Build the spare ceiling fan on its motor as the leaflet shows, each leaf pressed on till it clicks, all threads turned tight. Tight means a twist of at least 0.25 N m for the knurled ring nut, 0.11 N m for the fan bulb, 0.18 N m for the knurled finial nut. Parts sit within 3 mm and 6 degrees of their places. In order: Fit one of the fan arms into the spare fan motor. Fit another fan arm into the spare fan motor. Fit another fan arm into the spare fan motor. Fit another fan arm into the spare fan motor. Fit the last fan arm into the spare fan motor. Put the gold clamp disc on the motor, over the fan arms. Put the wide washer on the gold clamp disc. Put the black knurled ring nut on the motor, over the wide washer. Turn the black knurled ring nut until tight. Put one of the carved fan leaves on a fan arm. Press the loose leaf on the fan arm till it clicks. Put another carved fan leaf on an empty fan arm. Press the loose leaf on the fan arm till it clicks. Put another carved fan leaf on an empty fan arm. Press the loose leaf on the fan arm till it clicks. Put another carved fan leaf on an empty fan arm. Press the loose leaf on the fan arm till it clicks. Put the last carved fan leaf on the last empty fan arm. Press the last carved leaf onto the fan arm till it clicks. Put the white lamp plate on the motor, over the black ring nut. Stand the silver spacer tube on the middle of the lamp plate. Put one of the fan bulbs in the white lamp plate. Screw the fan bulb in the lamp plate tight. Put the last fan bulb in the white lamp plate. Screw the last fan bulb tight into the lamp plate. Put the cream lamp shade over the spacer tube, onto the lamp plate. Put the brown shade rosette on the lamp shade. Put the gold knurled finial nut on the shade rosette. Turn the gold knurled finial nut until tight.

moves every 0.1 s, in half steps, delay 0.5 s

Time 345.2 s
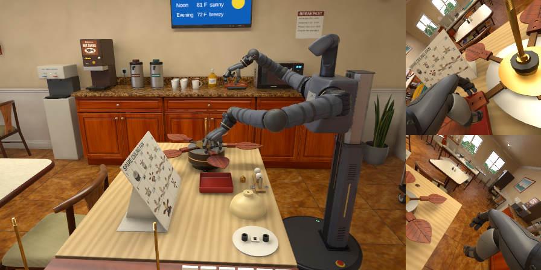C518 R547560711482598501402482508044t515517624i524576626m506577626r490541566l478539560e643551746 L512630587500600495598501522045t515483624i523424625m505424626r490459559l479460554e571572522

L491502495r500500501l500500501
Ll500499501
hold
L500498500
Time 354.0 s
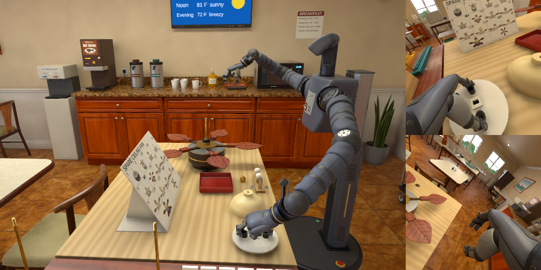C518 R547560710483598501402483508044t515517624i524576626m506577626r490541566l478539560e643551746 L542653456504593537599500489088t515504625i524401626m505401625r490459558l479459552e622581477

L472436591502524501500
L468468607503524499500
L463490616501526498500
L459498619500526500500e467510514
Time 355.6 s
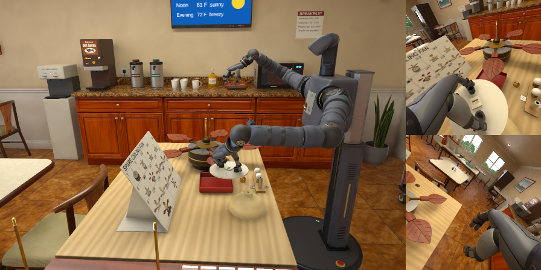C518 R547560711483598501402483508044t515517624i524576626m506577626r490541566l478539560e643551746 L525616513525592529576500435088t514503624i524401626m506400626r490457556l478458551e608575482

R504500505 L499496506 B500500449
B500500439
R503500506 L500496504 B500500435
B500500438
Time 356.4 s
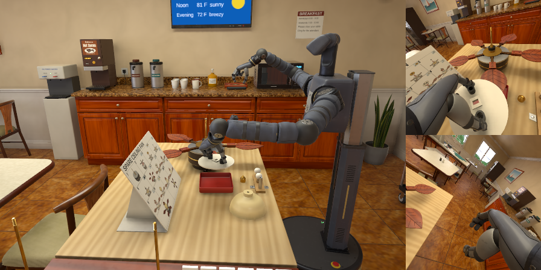C518 R566560730483598504405483525044t515517624i524576626m506577626r490541566l478539560e663551748 L511616539529592524564500423088t514503624i524401626m506400626r490457556l478458551e590575492

L501500494
hold
hold
Lt503476501i497510502m501514500
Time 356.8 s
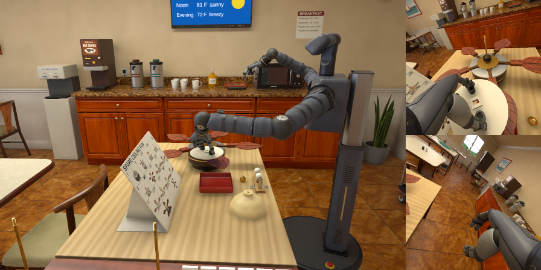C518 R585560744483598506409482538044t515517624i524576626m506577626r490541566l478539560e686551747 L503616562533592520552500415088t514503624i524401626m506400626r490457556l478458551e573575506

hold
R500500500
hold
hold
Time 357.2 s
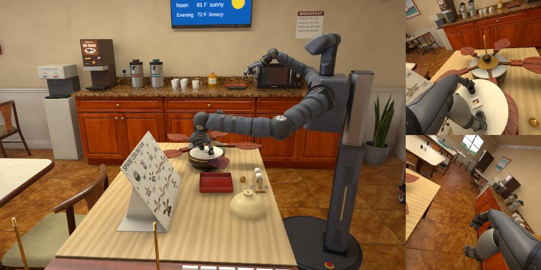C518 R585560743484598506409482538044t515517624i524576626m506577626r490541566l478539560e687551747 L502616562533592520552500415088t514503624i524401626m506400626r490457556l478458551e572575507

Lt500476501
L502482501500504500500
L500456500500508500500
L499426502500514500500
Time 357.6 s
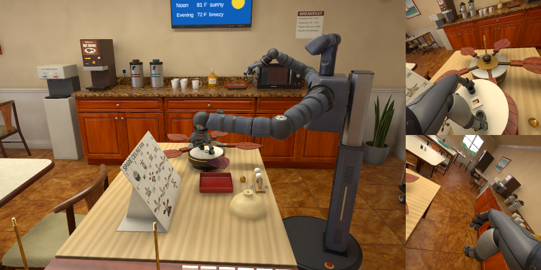C518 R585560743484598506409482538044t515517624i524576626m506577626r490541566l478539560e687551747 L502616562533592520552500415088t516503625i523400626m506400626r490457556l478458551e572575507

L499404506500520500500
L500396521500524500500
L502400544500524500500t499476501m502514500
L502422569500524500500
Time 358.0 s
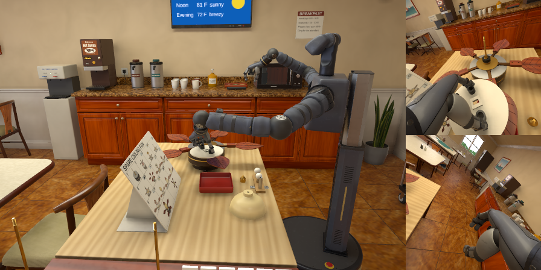C518 R585560743484598506409482538044t515517624i524576626m506577626r490541566l478539560e687551747 L503614562533592519550500414088t516503625i523400626m506400626r490457556l478458551e572575507

L501450591500524500500e458474566
L501474605500524500500
L503488610500524500500
L503498613500524500500
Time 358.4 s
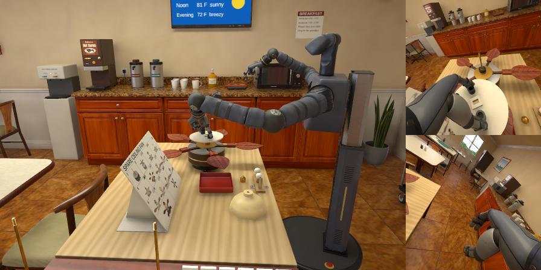C518 R585560743484598506409482538044t515517624i524576626m506577626r490541566l478539560e687551747 L502594565535592514537500407088t516503625i523400626m506400626r490457556l478458551e566570513

L502500612499524502500
L502498612502524501500
L503498613502524501500
L503500597500520500500
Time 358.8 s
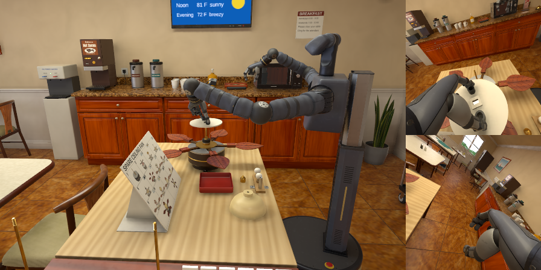C518 R585560743484598506409482538044t515517624i524576626m506577626r490541566l478539560e687551747 L503585585537592508519500402088t514503625i523400626m506400626r490457556l478458551e557565527

L503506567499514502500
L503506538
L501504512500502500500
L500500500
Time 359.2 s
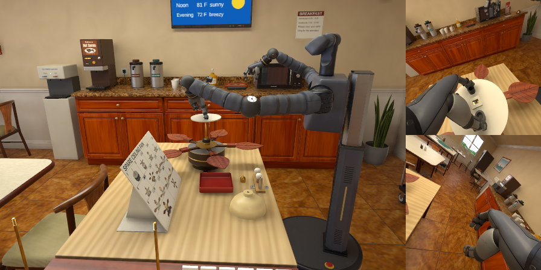C518 R585560743484598506409482538044t515517624i524576626m506577626r490541566l478539560e687551747 L503585609538592501501501400088t514503625i523400626m506400626r490457556l478458551e550563548

hold
hold
hold
L501512498501502503500
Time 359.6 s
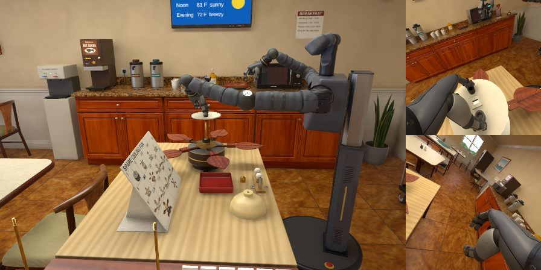C518 R585560744484598506409482538044t515517624i524576626m506577626r490541566l478539560e687551747 L504586622538593497492500400088t514503625i523400626m506400626r490457556l478458551e549560565

L502524496502502505500t502477501
L502518496
L501504498
hold
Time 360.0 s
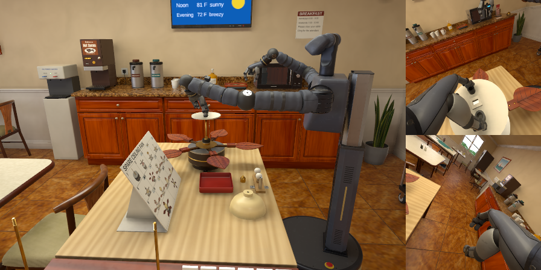C518 R585560744484598506409482538044t515517624i524576626m506577626r490541566l478539560e687551747 L504586622538593497492500400088t514503625i523400626m506400626r490457556l478458551e549560566

hold
hold
L501498498500502500500
L501502498
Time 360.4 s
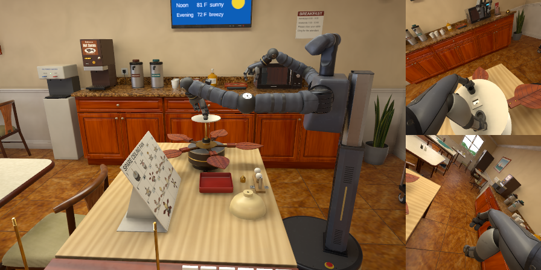C518 R585560743484598506409483538044t515517624i524576626m506577626r490541566l478539560e687551747 L504590621536593497491501400088t515503625i523400626m506400626r490457556l478458551e549563564

L500508500e503498495
L502510501
L501508498
L503508499500502500500
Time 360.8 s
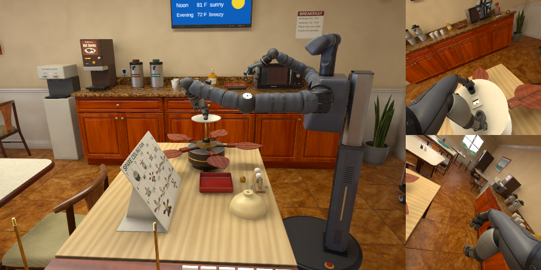C518 R585560744484598506409482538044t515517624i524576626m506577626r490541566l478539560e687551747 L504590622536593497491501400088t515503625i523400626m506400626r490457556l478458551e549563564

hold
hold
hold
hold
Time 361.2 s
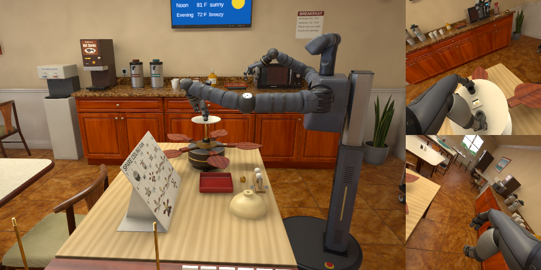C518 R585560743484598506409482538044t515517624i524576626m506577626r490541566l478539560e687551747 L504592622536593497490500400088t515503625i523400626m506400626r490457556l478458551e549563563

L500512500
L500530500
L500548500
L500556500t500477501i498511502
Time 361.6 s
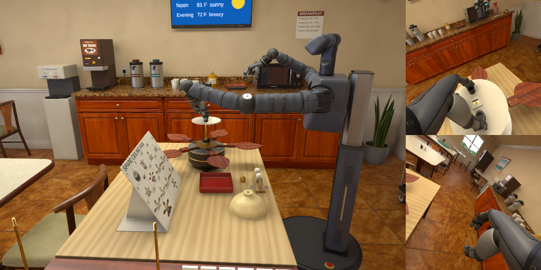C518 R585560743484598506409482538044t515517624i524576626m506577626r490541566l478539560e687551747 L504593621536593497489500401088t515503625i523400626m506400626r490457556l478458551e549564563

L500560500
L501558498
L501548498
L500534500
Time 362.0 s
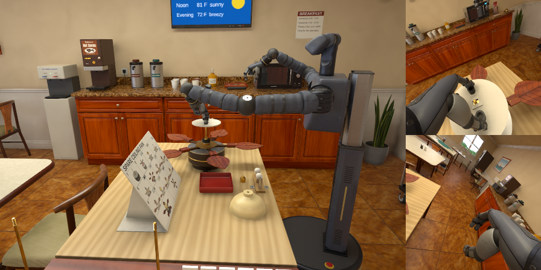C518 R585560743484598506409482538044t515517624i524576626m506577626r490541566l478539560e687551747 L504598622536593496489500401088t515503625i523400626m506400626r490457556l478458551e549566563

L500516500
hold
hold
hold
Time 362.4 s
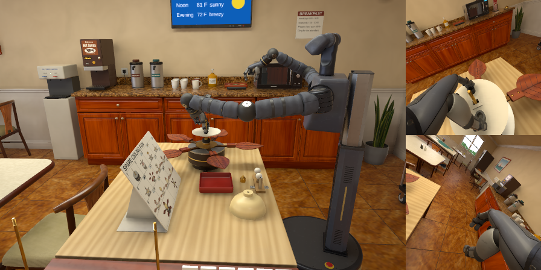C518 R585560743484598506409482538044t515517624i524576626m506577626r490541566l478539560e687551747 L504611621536593496489500401088t514503624i523401626m506400626r490457556l478458551e549572563

hold
L502502501501500503500
L502504501500498504500
hold
hold
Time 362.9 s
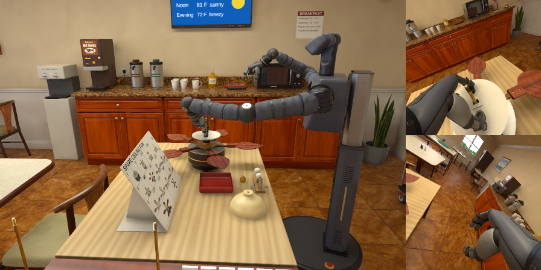C518 R585560743484598506409482538044t515517624i524576626m506577626r490541566l478539560e687551747 L504614621536593497489500401088t514503624i523401626m506400626r490457556l478458551e550575563

hold
L500500500
L498504499
L498506499
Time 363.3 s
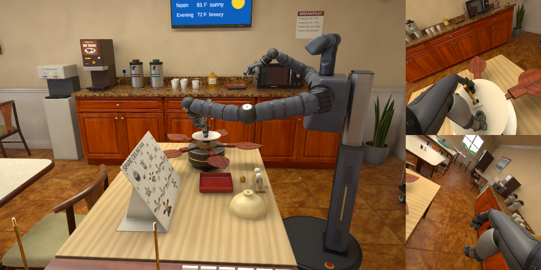C518 R585560743484598506409482538044t515517624i524576626m506577626r490541566l478539560e687551747 L504615622534594497490500400088t514503624i523401626m506400626r490457556l478458551e550575561

L501508498
L501510498500502500500
L499510497
L500506500
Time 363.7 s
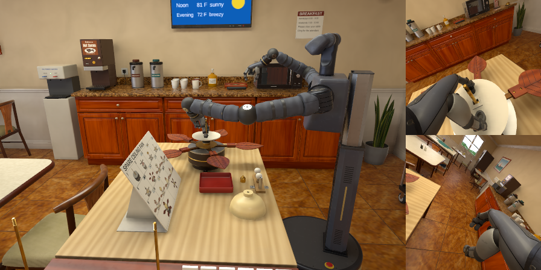C518 R585560743484598506409482538044t515517624i524576626m506577626r490541566l478539560e687551747 L504616622534594497490500400088t514503624i523401626m506400626r490457556l478458551e550576561

hold
hold
Lt501488501i498505501m501507500
Lt501500500i500501500m500501500
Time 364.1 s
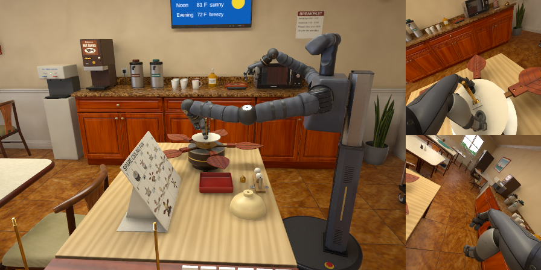C518 R585560743484598506409482538044t515517624i524576626m506577626r490541566l478539560e687551747 L504618621534594497489500401088t514503624i523401626m506400626r490457556l478458551e550576562

L500498500t500501500i500499500m500499500
L501494498t500502500i500497499m500497500
L501472498t500503500m500496500
L504446502500502500500t500506499m500496500r500501502l500501501
L518424509501508503500i500496499r500503503l500501503e495466488
L538418518502514505500i500494498r500502506l500501503e497470476
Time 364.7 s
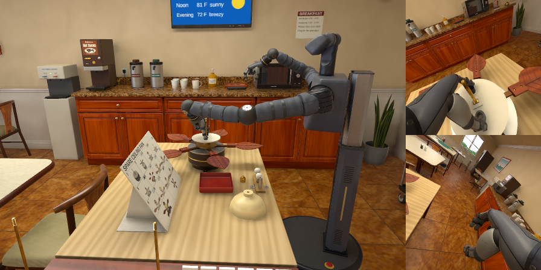C518 R585560743484598506409482538044t515517624i524576626m506577626r490541566l478539560e687551747 L504618621534594497489500401090t515505624i524400626m506400626r490457556l478458551e550577562

L568442530501516507500m500499500r500501504l501501506e502496462
L593476538501518507500l501501505e505520462
L605496538502518505500r500500502e507524461
L602500525503516504500r500500502
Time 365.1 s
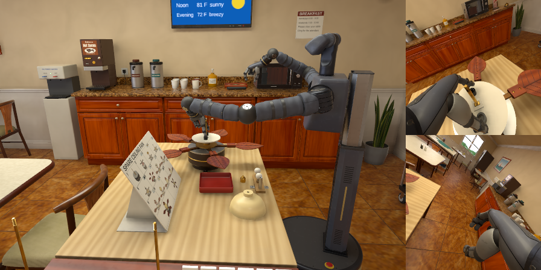C518 R585560743484598506409482538044t515517624i524576626m506577626r490541566l478539560e687551747 L504612621534594496489500401096t515509624i523401626m506395626r490458556l478458551e550574562

L574502476503516504500r500500502l500500501
L540502426502516505500r500500502
L503500397503516506500r500500502l500501501
L478504393504516505500r500500502
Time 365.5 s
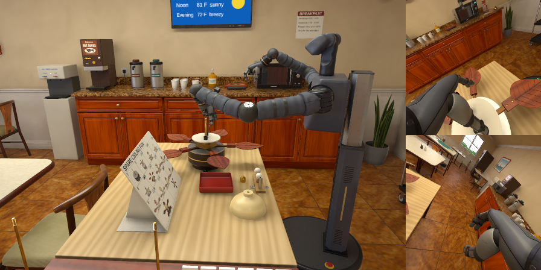C518 R586560743484598506409482538044t515517624i524576626m506577626r490541566l478539560e687551747 L517600627528596493477500403096t515512623i523397625m506394626r490460562l479460557e550573555

L470526403503518504500e519500447
L474548421503518504500
L486556454503514504500
L495554484501508503500
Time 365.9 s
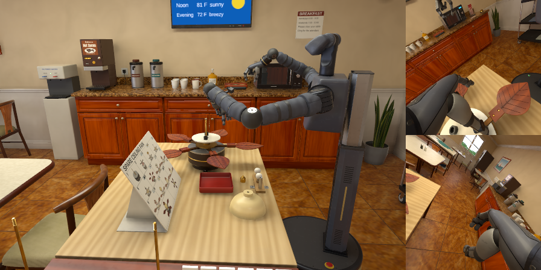C518 R586560744484598506409482538044t515517624i524576626m506577626r490541566l478539560e687551747 L533601623522597491465499406096t515512623i523397625m506394626r490460564l478460559e552576543

L499532497499504502500
hold
L502500501
hold
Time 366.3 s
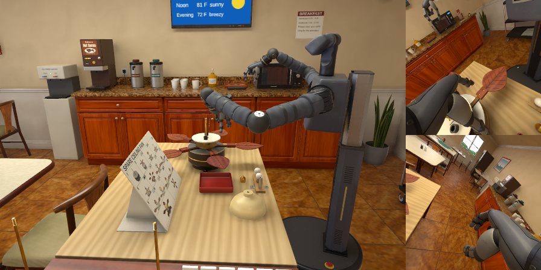C518 R585560743484598506409482538044t515517624i524576626m506577626r490541566l478539560e687551747 L528606603517598492454501411096t515512623i523397625m506394626r490460566l478461560e557577531

B500500501
B500500510
B500500526
R497500496 L499500497 B500500544
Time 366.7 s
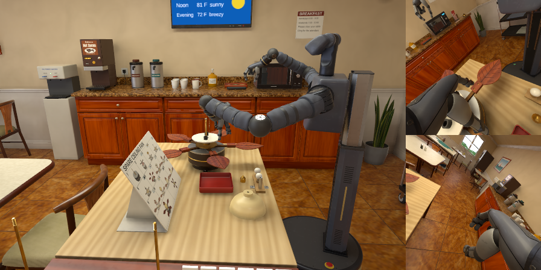C518 R585560743484598506409482538044t515517624i524576626m506577626r490541566l478539560e687551747 L527613600516598491450500413096t515512623i523397625m506394626r490460566l478461560e558580530

B500500557
R497498494 L498502495 B500500564
B500500564
B500500558
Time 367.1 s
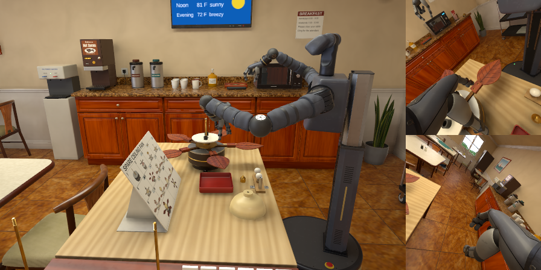C518 R584560743483598506409482538044t515517624i524576626m506577626r490541566l478539560e686551747 L528613599516598491451500413096t515512623i523397625m506394626r490460566l478461560e558580529

L502498501 B500500546
B500500531
R503500504 L501498503
R503500506 L499500506
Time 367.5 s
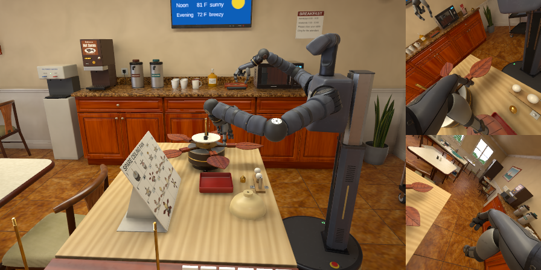C518 R564560727483598503404482523044t515517624i524576626m506577626r490541566l478539560e663551748 L530613577517598494465500406096t515512623i523397625m506394626r490460566l478461560e572580512

hold
hold
hold
hold
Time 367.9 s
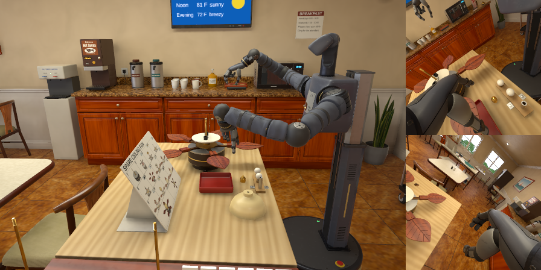C518 R548560711483598501402483509044t515517624i524576626m506577626r490541566l478539560e643551746 L536613557517598497479500402096t515512623i523397625m506394626r490460566l478461560e587580499

hold
hold
L523516492501510503500t500496501i501503500m500504500
L547534480502520508500t500488501i501510500m500512499
